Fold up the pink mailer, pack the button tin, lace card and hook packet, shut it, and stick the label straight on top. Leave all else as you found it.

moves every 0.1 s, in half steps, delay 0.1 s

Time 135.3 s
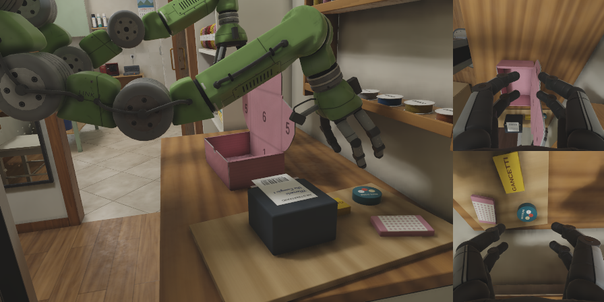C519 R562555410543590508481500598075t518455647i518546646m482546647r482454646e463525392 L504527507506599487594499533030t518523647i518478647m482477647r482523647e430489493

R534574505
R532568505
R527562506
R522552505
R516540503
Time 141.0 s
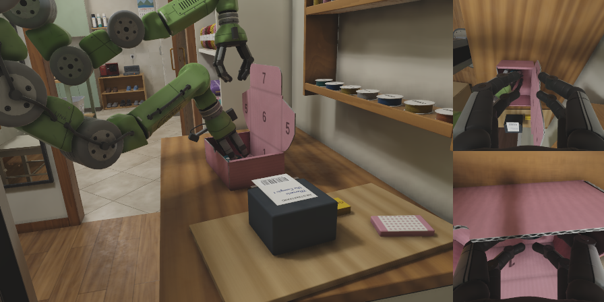C519 R503580478539590521469492595055t518467647i518538646m482514643r482486642e429543408 L504527507506599487594499533030t518523647i518478647m482477647r482523647e430489493

Rt500498500i500502500m500503500r500497500
Rt500494500i500505500m500509501r500491501
Rt500492500i500508500m500520503r500480503
Rt500495500i500506500m500520503r500480503
Ri500504500m500516503r500485503
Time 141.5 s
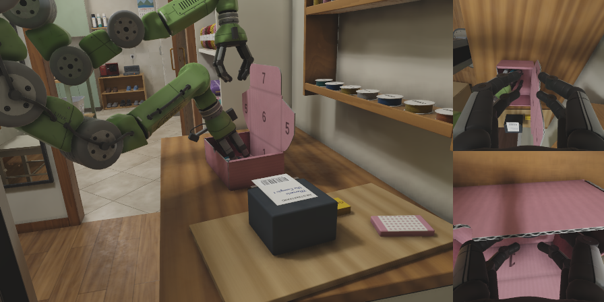C519 R503580478539590521469492595067t518461647i518544647m482528645r482472645e429543408 L504527507506599487594499533030t518523647i518478647m482477647r482523647e430489493

Ri500502500r500492501
hold
Rm500502500r500498500
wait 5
R498498498
R499498496
Ri500499500
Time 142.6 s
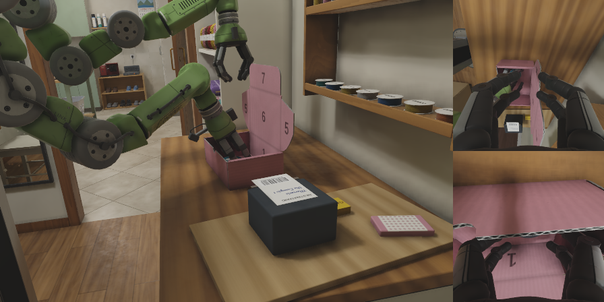C519 R503580477539590521469492595070t518460647i518546647m482540647r482461646e429543407 L504527507506599487594499533030t518523647i518478647m482477647r482523647e430489493

Ri500498500
Ri500497500
R498492500i500496500
R498456500i500495500
R498416498
R499396494
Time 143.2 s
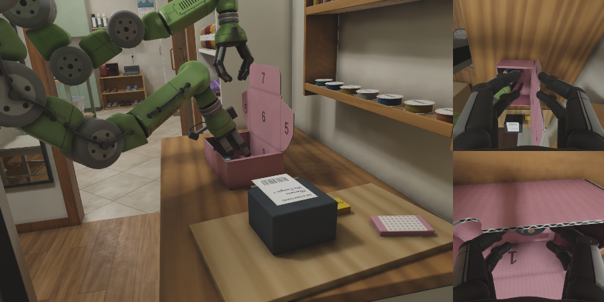C519 R503574477539589521469492595066t518460647i518542647m482540647r482461646e430541409 L504527507506599487594499533030t518523647i518478647m482477647r482523647e430489493

R501400484r500499500
R512426453498504500500
R521456419498508500500t500499500i500501500m500501500r500498500
R528480396498510500500
R530490388498510500500m500502500
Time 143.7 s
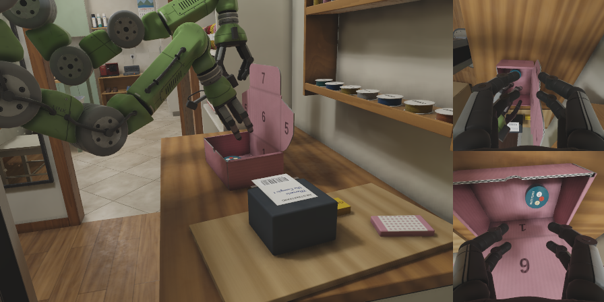C519 R505556469540589520471492595065t518460647i518540647m482540647r482460646e433537408 L504527507506599487594499533030t518523647i518478647m482477647r482523647e430489493

R530496388496510501500t500499500m500501500
R530498388496510501500t500499500i500501500m500501500r500499500
R530498388496510499500m500501500
R530498390498510500500t500499500i500502500r500499500
R533498391498510500500i500501500m500501500
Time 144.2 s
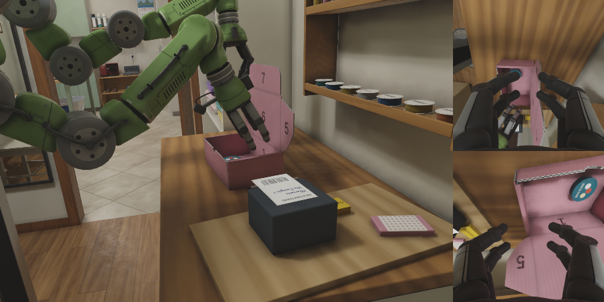C519 R513554440541590515479494598067t518458647i518541647m482541647r482459646e431539397 L504527507506599487594499533030t518523647i518478647m482477647r482523647e430489493

R537498391496510499500t500499500i500501500m500501500r500499500
R546500397496510499500m500501500
R557498404496512499500
R570500413496512499500
R580500421496512499500
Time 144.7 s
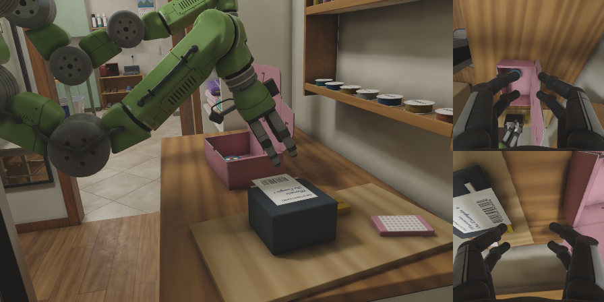C519 R527554410543590509489495599069t518458647i518542647m482542647r482458646e437538389 L504527507506599487594499533030t518523647i518478647m482477647r482523647e430489493

R586500430496514499500
R591500436496514499500
R593500438497512497500
R593500438497512497500
R593500438497514497500
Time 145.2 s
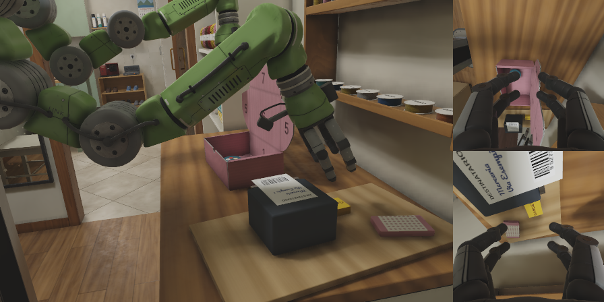C519 R550555392543590502499498600069t518458647i518542647m482542647r482458646e456531386 L504527507506599487594499533030t518523647i518478647m482477647r482523647e430489493

R586500443497512497500
R553498464
R519498488
R500498502
hold
